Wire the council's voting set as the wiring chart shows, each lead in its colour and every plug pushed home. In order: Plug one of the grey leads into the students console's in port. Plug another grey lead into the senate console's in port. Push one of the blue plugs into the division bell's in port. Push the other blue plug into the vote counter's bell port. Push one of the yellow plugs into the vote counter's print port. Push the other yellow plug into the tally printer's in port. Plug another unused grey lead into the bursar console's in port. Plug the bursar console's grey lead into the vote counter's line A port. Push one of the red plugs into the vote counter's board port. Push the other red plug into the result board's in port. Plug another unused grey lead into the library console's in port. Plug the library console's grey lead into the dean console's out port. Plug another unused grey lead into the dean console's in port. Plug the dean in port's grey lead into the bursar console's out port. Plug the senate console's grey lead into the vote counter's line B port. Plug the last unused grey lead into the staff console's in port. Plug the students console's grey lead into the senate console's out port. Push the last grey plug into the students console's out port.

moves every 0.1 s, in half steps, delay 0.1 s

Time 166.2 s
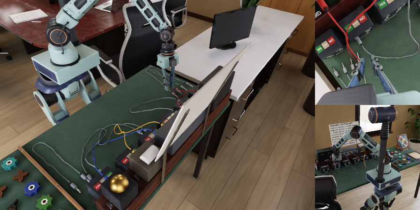C542 R522683495511598485417500444023e451559527

hold
R500500500
hold
R499504501
R494526506
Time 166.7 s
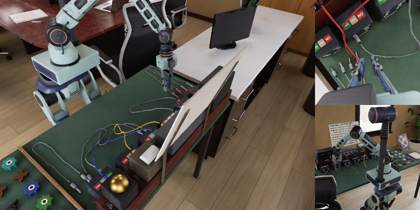C542 R521685496510598485417500444022e451559527

R492550511
R494548509
R501532504
R519514512
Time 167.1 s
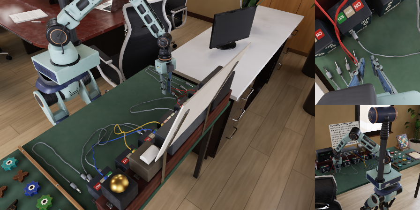C542 R520693498510598485417500444022e454563528

R539504526
R546500533
R544500529
R526500517
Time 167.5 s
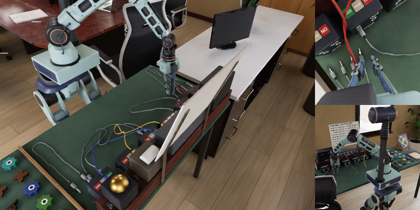C542 R527695503510598485417500444023e457568531

R509500506501500499500
hold
hold
hold
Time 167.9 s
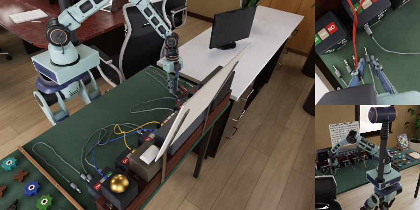C542 R530695505510598485417501444023e458570531

R500516500
R499530501
R500526503
R500512503
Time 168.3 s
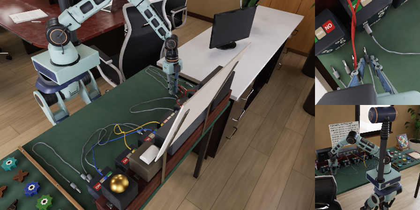C542 R530698505510598485417501444023e459572531

hold
hold
R500500500500500500477
hold
